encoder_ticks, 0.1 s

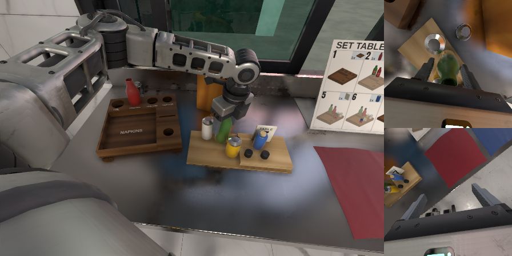R joints 132 72 -111 138 -91 83 -114, 365 -247 255, 43 0 -90, 0 -100 0, 110. L joints 89 33 -101 92 84 -82 127, 481 156 77, 4 9 -99, 92 -39 0, 65. Torso joints 466. Base. Head 32 47. Camera 107 43 468, 58 37 -73, 54 -84 0
3553,2865,780,3624,1014,2987,747,110,3066,2423,896,3094,3007,1116,3490,65,466,0,0,2048,2416,2583

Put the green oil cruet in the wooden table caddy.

3553,2864,780,3624,1014,2987,747,110,3066,2424,896,3094,3007,1116,3490,48,466,0,0,2048,2414,2582
